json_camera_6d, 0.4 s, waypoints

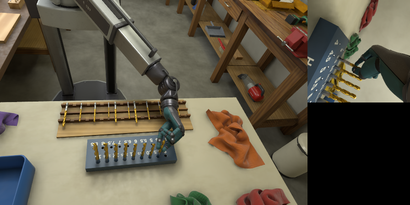R 27 150 630, -60 72 -34, 80 52 -29, 0, tips 21 38 123, 21 58 122, 6 29 74, -9 26 81, -17 28 71. Base. Camera 1468, 15 -64 -75
{"arm": {"position": [0.027, 0.150, 0.630], "rotation": [0.030, 0.449, 0.893, 0.800, 0.525, -0.290], "gripper": 0.000, "thumb": [0.021, 0.038, 0.123], "index": [0.021, 0.058, 0.122], "middle": [0.006, 0.029, 0.074], "ring": [-0.009, 0.026, 0.081], "little": [-0.017, 0.028, 0.071]}, "base": [0.000, 0.000, 0.000]}

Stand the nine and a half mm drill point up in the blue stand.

{"arm": {"position": [0.025, 0.161, 0.642], "rotation": [0.029, 0.449, 0.893, 0.800, 0.525, -0.290], "gripper": 0.000, "thumb": [0.021, 0.049, 0.119], "index": [0.021, 0.049, 0.120], "middle": [0.006, 0.029, 0.074], "ring": [-0.009, 0.026, 0.080], "little": [-0.016, 0.028, 0.071]}, "base": [0.000, 0.000, 0.000]}
